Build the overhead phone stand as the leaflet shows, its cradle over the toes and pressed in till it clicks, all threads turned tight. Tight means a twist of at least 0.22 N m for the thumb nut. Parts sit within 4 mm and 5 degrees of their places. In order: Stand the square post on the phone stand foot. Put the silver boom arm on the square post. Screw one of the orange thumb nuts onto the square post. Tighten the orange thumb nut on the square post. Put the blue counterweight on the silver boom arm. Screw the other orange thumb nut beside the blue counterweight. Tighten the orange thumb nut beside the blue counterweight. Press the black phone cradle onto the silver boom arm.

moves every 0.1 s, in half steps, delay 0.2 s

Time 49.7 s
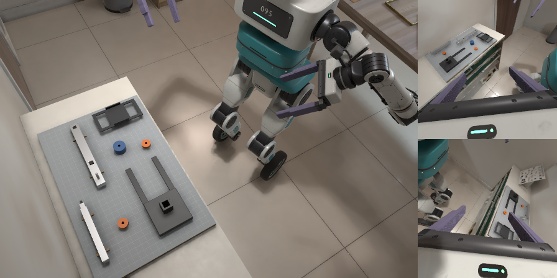C557 R471701503537564433439462430128e470709597 L564694417428567517519495598128e665701416

hold
R500494500 L500494500
R500480500e500480500 L500480500e500480500
R500464500e500464500 L500464500e500466500
R500456500e500456500 L500454500e500454500
R500454500e500454500 L500454500e502452500
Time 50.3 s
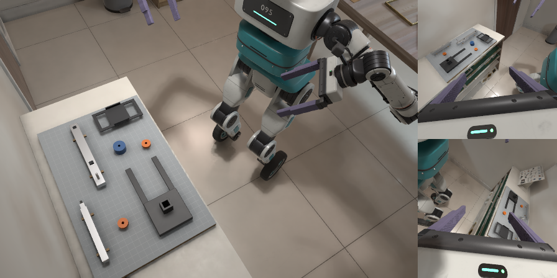C557 R471695503537564433439462430128e469705597 L564688417428567517519495598128e665697415

R500458500e500458500 L500458500e500460500
R500472500e502470500 L500472500e498474502
Le498490502
R500498500
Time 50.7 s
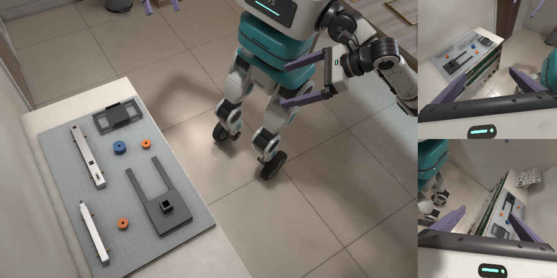C557 R471688503537564433439462430128e469696597 L564681417428567517519495598128e665688415

hold
L500498500
hold
B500500501
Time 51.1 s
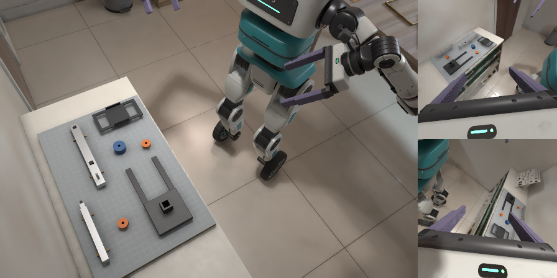C557 R471687503537564433439462430128e470696597 L564681417428567517519495598128e665688416

B500500508
B500500521
R500500498 B500500536
L502500498 B500500548
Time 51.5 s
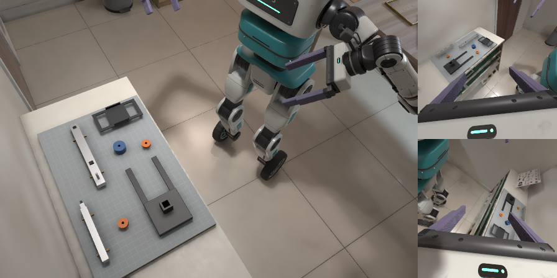C557 R472687500539564434441462429128e468696594 L567681417427567515516495599128e669688418

B500500558
R500500498 L502500500 B500500566
B500500571
B500500573
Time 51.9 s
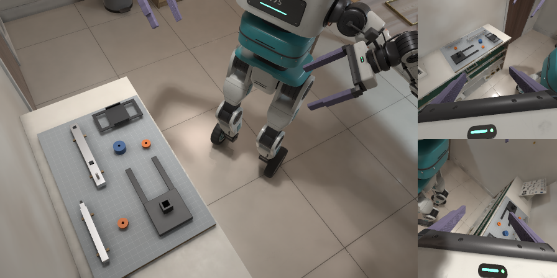C557 R478687481549564442454462420128e457695573 L585681415426567503499495600128e685688434

B500500572
B500500568
B500500561
B500500552
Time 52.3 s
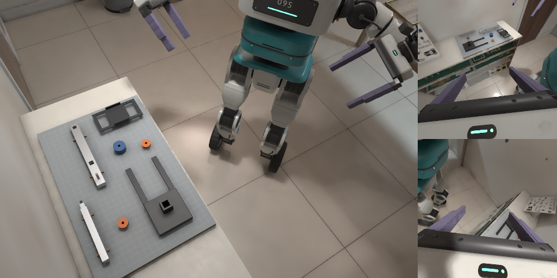C557 R492687457562564455475462411128e450695545 L612681419427567485475495597128e703688458

B500500540
B500500527
R498500502 L498500500 B500500513
R497500504 L496500499 B503500503
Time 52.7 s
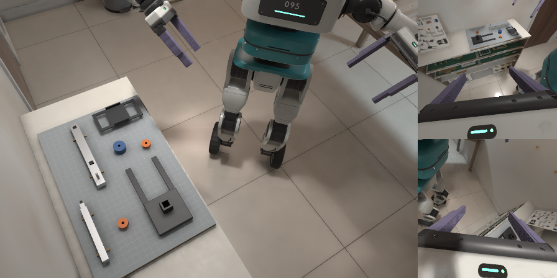C557 R499687447566565462485462409128e449695528 L623681423429567477465495593128e710688474

B510500499
B520500500
B529500501
L501502496 B538500501
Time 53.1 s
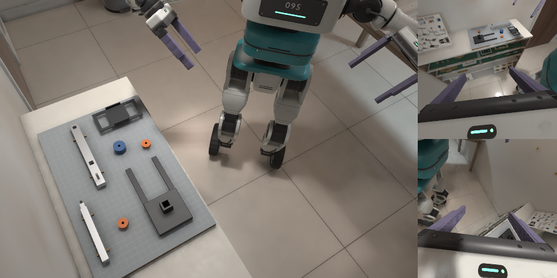C557 R498687442566564462485462409128e448696523 L622681418429567477464495593128e710688471

B545500500
B552500500
B558500501
B563500501
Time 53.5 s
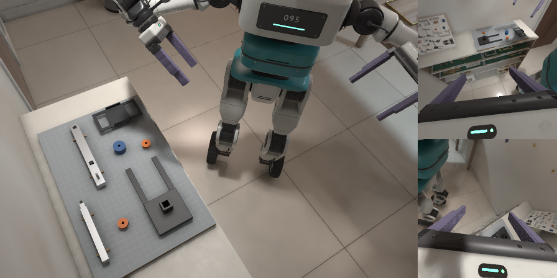C557 R495687425566564462485462409128e444696504 L618681400430567477464495593128e706688452

B566500501
B567500501
B568500501
B568500501
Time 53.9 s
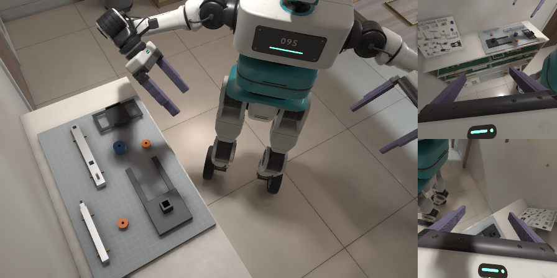C557 R489687396567564462485462409128e438696476 L613681372430567477464495593128e700688425

B567500501
B564500500
B559500500
B553500501
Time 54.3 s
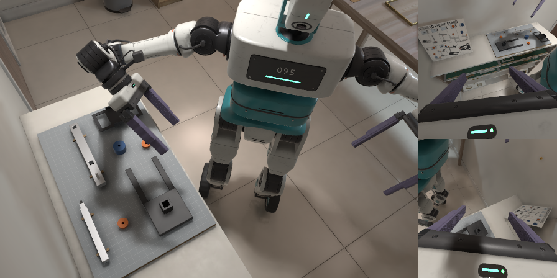C557 R483687367567564463486462409128e432696447 L607681344430567477464495593128e694688396

B547500501
B540500500
B532500500
B523500500
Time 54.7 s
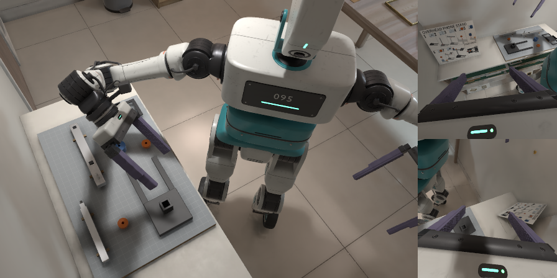C557 R479688346567564463486462409128e428696426 L603681323430567476464495593128e690688376

B514500500
hold
B501500493
B500500480
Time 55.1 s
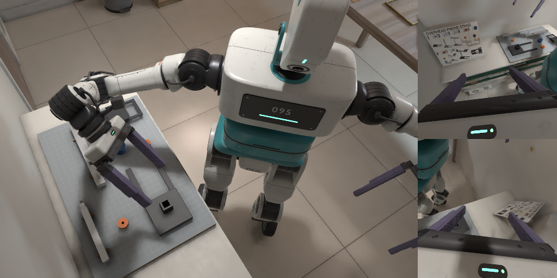C557 R478688339567564463486462409128e426696419 L601681316430567477464495593128e689688369

L498500500 B500500466
B500500454
R498500502 L498500500 B500500443
B501500435
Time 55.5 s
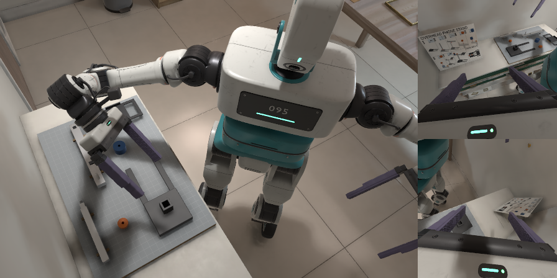C557 R471687348563564457477462410128e427696432 L592681313428567483473495596128e684688357

L498500500 B501500430
R500500500 B500500427
B500500426
B500500428
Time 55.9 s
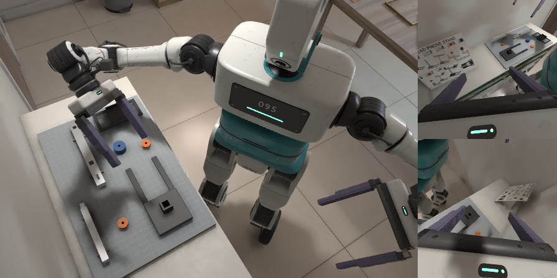C557 R458687368553564444459462417128e433696459 L569681309426567499493495600128e668687333

B500500433
B500500440
B500500449
B500500460
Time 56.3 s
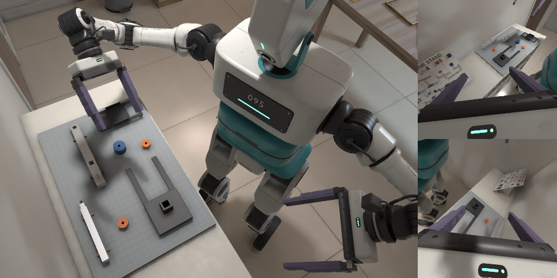C557 R450687391540564435443462427128e444696485 L546681310427567514514495599128e649687313

R500500498 L502500498 B500500473
B500500486
R500500498 L502500498
R500500498
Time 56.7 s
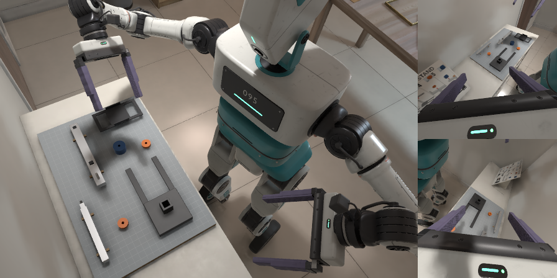C557 R448687401534564431437462433128e451696495 L537681311429567520523495597128e639688305

hold
hold
R498502500500500500460
R494508491500500500460
R486518479500500498460
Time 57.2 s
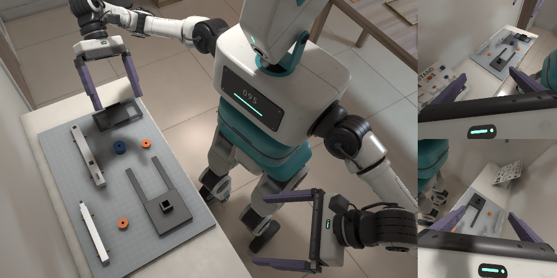C557 R448687400534564431437462433128e450696495 L537681311429567520522495597128e639688305

R474534465503502496500
R463550448505506495460
R456558439505508493460
R453562434508510491460
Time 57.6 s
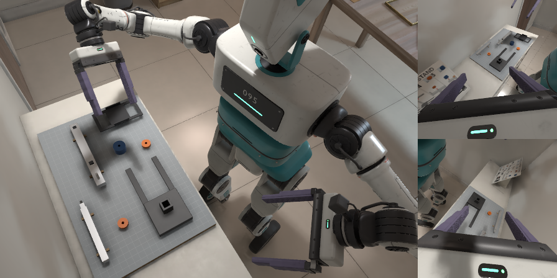C557 R444693394535565432435464433088e448695492 L537681311429567520523495597128e639688305

R454566432510512490479
R456566431510512490500
R460566432508512489500
R460566432508512489500
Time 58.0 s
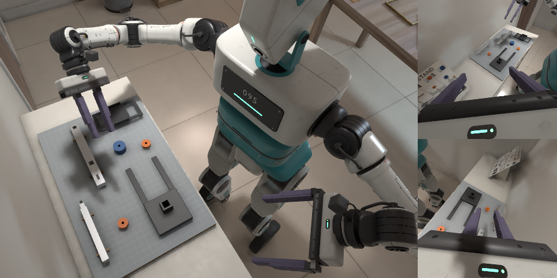C557 R433709378536567435428475435038e443700478 L537681311429567520522495597128e639688305

R460568432510512490500
R464568432510512490500
R468570431510512490500
R470572429510512490500
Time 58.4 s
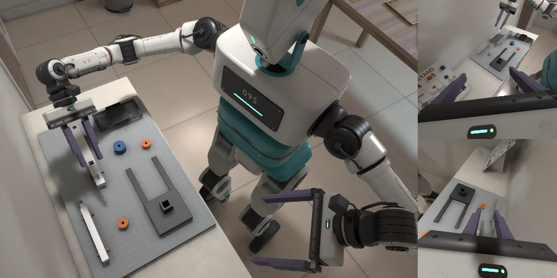C557 R426721365537568437422485439038e441704463 L537681311429567520522495597128e639688305

R475572428510512492500
R481572429510512492500
R491564439507510493500
R499554449503508496500
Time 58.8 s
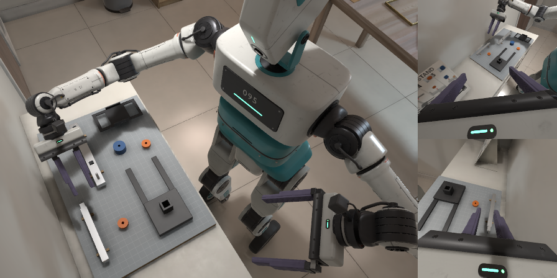C557 R420737350538570439417496444038e442705446 L537681311429567520522495597128e639688305

R505540464
R506524479
R504510491
hold
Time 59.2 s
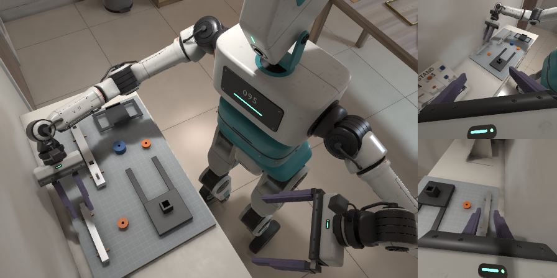C557 R420747341537570440415500448038e444707438 L537681311429567520522495597128e639688305

hold
hold
R503508493
R509518485
R517532473
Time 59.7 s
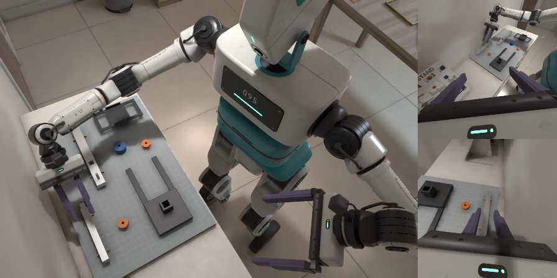C557 R421749339537571439414500448038e444707438 L537681311429567520523495597128e639688305

R523544464e518518467
R524548460
R523546462
R518538469
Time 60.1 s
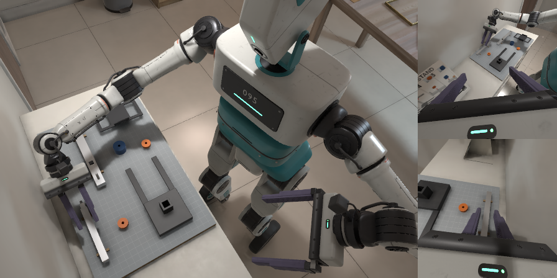C557 R425756333537570439415500448038e447710432 L537681311429567520523495597128e639688305

R515528476
R509518483
R506514489
R503506494502500500500
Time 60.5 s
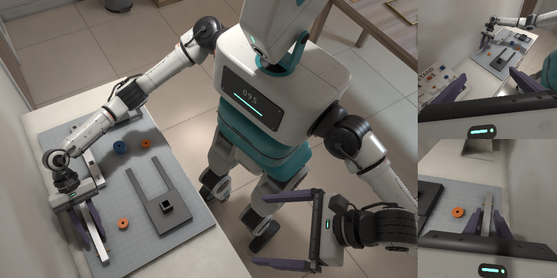C557 R428763327537570439415500448038e450711427 L537681311429567520523495597128e639688305

R500502498
hold
R500500500500500500471
hold
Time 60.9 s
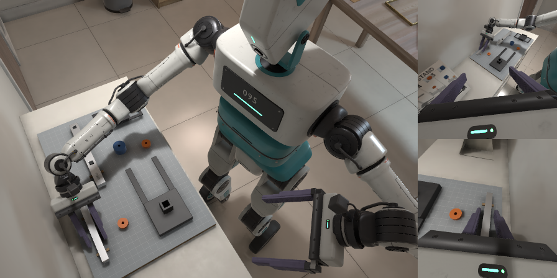C557 R429765326537571440415500448038e450711425 L537681311429567520523495597128e639688305

hold
hold
hold
hold
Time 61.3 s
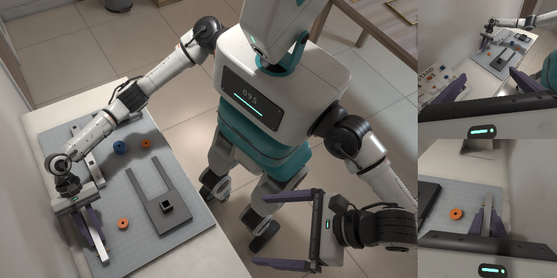C557 R429765326537571440415500448019e450711425 L537681311429567520523495597128e639688305

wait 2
R500486500
R500470500500502500500
R506450503503506494500
R513436506506514487500
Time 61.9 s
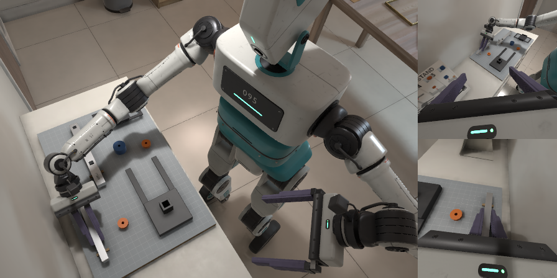C557 R429761326536571440414501449019e450710427 L537681311429567520523495597128e639688305

R522434512515532472500
R532442516525548456500
R537452519530558449500
R539458521530560447500e501514529
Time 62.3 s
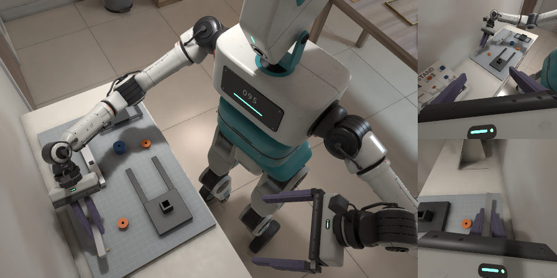C557 R433749328536571440407523471019e447711433 L537681311429567520523495597128e639688305

R541462522530560447500e505518525
R543464522530560447500
R545466523530560447500
R546468525530560447500
